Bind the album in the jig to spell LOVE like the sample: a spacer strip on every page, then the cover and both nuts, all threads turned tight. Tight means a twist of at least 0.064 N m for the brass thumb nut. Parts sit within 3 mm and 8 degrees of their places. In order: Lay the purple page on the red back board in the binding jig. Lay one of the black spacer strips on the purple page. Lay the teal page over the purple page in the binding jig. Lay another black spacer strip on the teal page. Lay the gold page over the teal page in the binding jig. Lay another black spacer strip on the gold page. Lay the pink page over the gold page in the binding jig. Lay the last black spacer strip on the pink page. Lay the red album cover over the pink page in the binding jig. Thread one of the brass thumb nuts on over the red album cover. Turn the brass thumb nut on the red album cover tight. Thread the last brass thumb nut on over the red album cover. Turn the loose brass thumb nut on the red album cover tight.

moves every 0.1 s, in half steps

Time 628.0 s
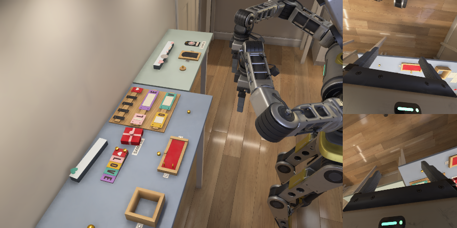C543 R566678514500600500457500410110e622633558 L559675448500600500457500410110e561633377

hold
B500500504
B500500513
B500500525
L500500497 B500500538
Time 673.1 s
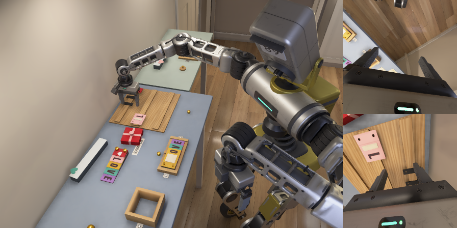C543 R436729515501600500404501529070e505656526 L530675354500600500539500408110e584633307

R470516553
R482510531
hold
hold
hold
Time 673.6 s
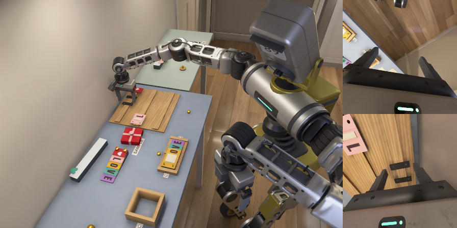C543 R431731523500600500404501529070e501659521 L530675354500600500539500408110e584633307

R500500503
hold
hold
hold
R500512500
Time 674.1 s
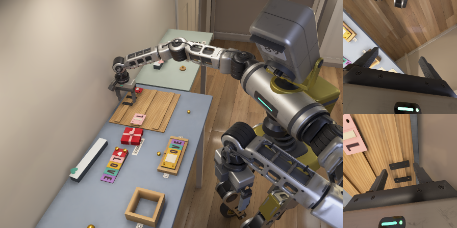C543 R431731523500600500404500529070e501659522 L530675354500600500539500408110e584633307

R500524500500502500500
R501522498
R500514497
R500508500
hold
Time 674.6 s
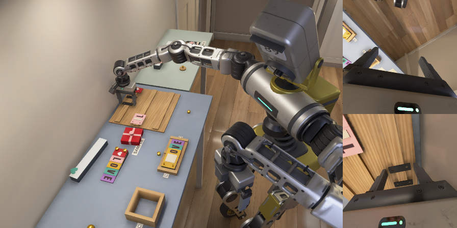C543 R431736523500600500405500530070e501661521 L530675354500600500539500408110e584633307

hold
hold
R500500500500500500484
hold
hold
hold
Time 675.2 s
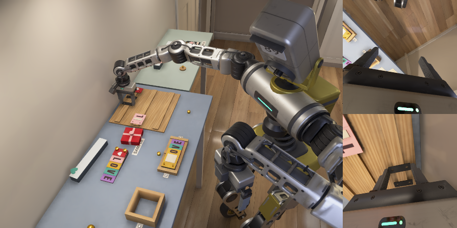C543 R431736523500600500405500530058e501661521 L530675354500600500539500408110e584633307

R500490500
R498474499500500500495
R510464480
R528468446
R542474421
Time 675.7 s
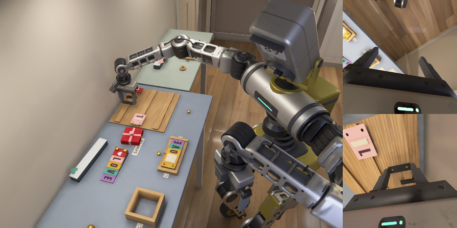C543 R435729515500600500405500530058e504657525 L530675354500600500539500408110e584633307

R547480408
R549484404
R549486402
R549486402e501488498
R550486403e493490492
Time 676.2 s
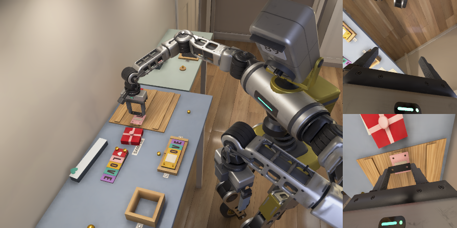C543 R448724491500600500405500530058e507654529 L530675354500600500539500408110e584633307

R550488403500502500500e488490486
R547486403
R547488403
R550494403
R550500403
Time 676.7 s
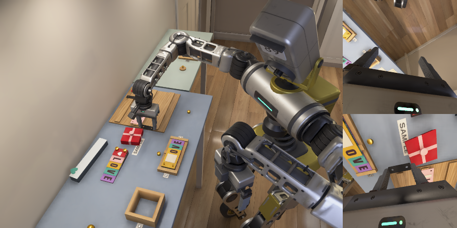C543 R463721462499600501405499531058e502652523 L530675354500600500539500408110e584633307

R547504403
R547508403e464492441
R549514404
R549514404
R549516404
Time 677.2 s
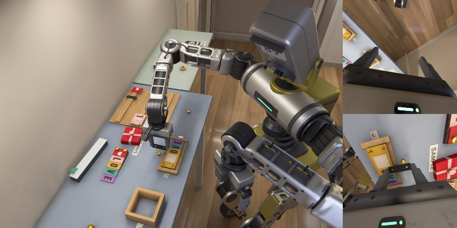C543 R477724435500600501405499531058e492652505 L530675354500600500539500408110e584633307

R544516411
R536512425
R524512451
R511516478
R502514497
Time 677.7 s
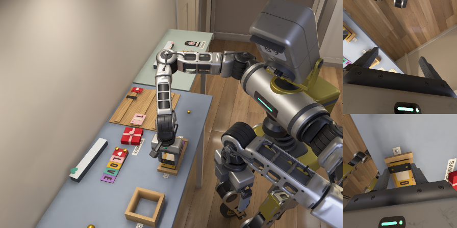C543 R485729421500600500405500531058e488654490 L530675354500600500539500408110e584633307

R499508502
hold
hold
hold
R500506500
R500514500
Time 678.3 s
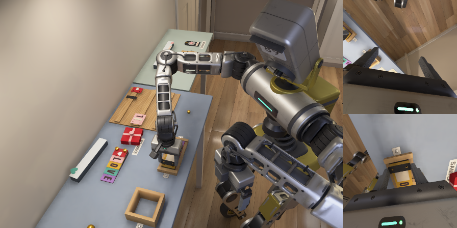C543 R485730421500600500405500531058e488655490 L530675354500600500539500408110e584633307

R500518500500498500500
R500518500
R500512500
R500506500
hold
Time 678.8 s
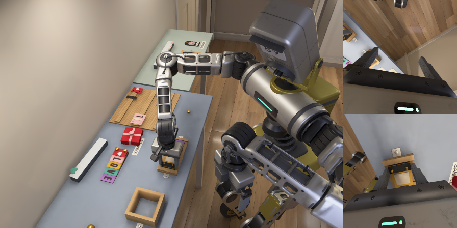C543 R485733421500600500405500530058e488657490 L530675354500600500539500408110e584633307

hold
hold
R500500500500500500512
hold
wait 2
R500486500
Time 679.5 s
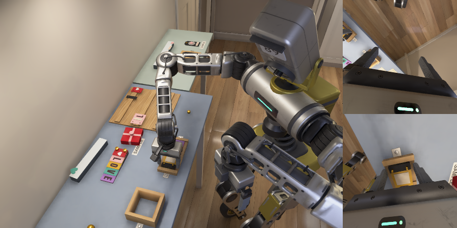C543 R485733421500600500405500530070e488657490 L530675354500600500539500408110e584633307

R500462500
R491456518e505472524
R474470551e512478551
R461482578e518488569
R456484589
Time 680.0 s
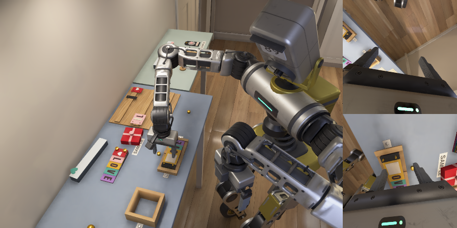C543 R481725428500600500405500530070e490652500 L530675354500600500539500408110e584632307

R456484589
R454484588
R453488590
R453494590500502500500
R453502590
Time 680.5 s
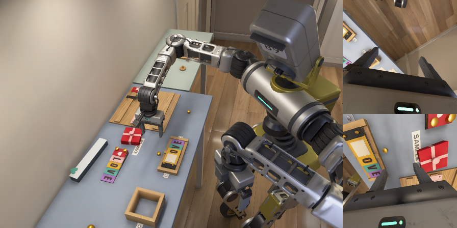C543 R466721456500600500405500530070e499652518 L530675354500600500539500408110e584632307

R453510590
R454516588
R454522588
R456526585
R460528580
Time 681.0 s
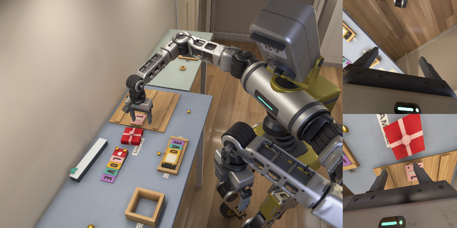C543 R453726480500600500405500531070e505654527 L530675354500600500539500408110e584632307

R467528568
R476522549
R484512528
hold
hold
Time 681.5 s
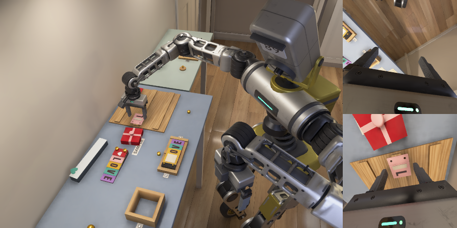C543 R447731492500600500405500531070e506656528 L530675354500600500539500408110e584632307

R501500498
hold
R500506500
R500518500
R500524500
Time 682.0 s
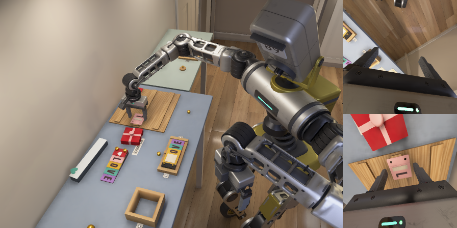C543 R447734492500600500405500531070e506657528 L530675354500600500539500408110e584632307

R500518500
R500510500
R500504500
hold
hold
R500500500500500500484
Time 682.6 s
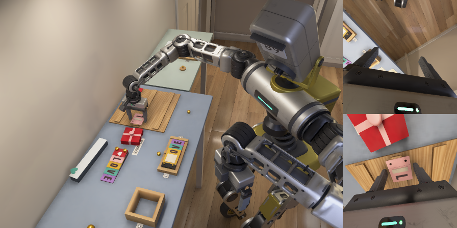C543 R447736492500600500405500531070e506658527 L530675354500600500539500408110e584632307

hold
hold
hold
R500490500
R500474500500500500496
R509458484
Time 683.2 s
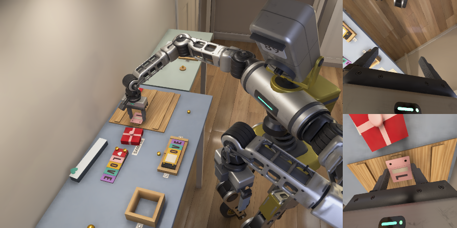C543 R447733492500600500405500531057e506657528 L530675354500600500539500408110e584632307

R525450456
R538450433
R547460418
R551476408
R552490404e473494472
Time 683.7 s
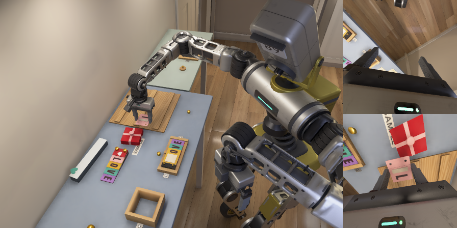C543 R458722473500600500405499531057e505654526 L530675354500600500539500408110e584632307

R554498405e472494461
R555502404e471496458
R555508404e466500449
R555512406
R554516408
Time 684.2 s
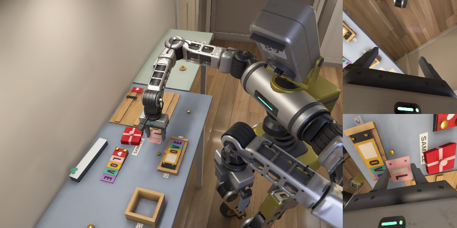C543 R474723446500600500405500531057e496653513 L530675354500600500539500408110e584632307

R552518407
R548516413
R542514427
R529514452
R511516478
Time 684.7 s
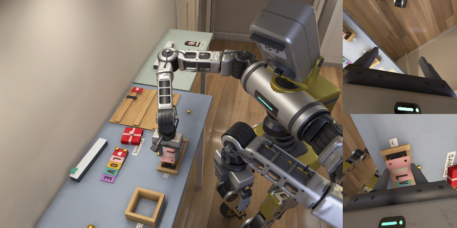C543 R486727426500600500405500531057e489657496 L530675354500600500539500408110e584632307

R501514496
R499506502
Re500494500
hold
hold
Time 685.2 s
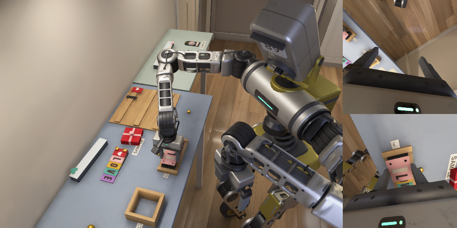C543 R486729425500600500405500531057e489657495 L530675354500600500539500408110e584632307

R500508500
R500514500500502500500
R500518500
R500518500
R500512500
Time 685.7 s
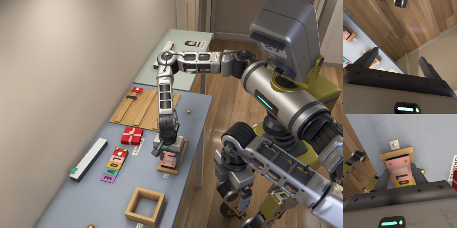C543 R486733425500600500405500532057e489659495 L530675354500600500539500408110e584632307

R500506500
hold
hold
hold
R500498500500500500513
hold
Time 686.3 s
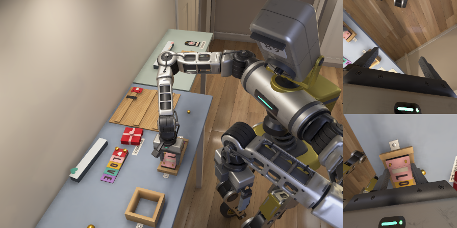C543 R486733425500600500405500532065e489659495 L530675354500600500539500408110e584632307

R500500500
hold
R500490500
R500466500
R492456517
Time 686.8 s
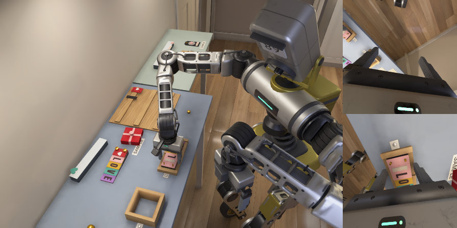C543 R486730425500600500405500532070e489657495 L530675354500600500539500408110e584632307

R476468552
R463482582
R459484594
R458484596
R457484598501498498500
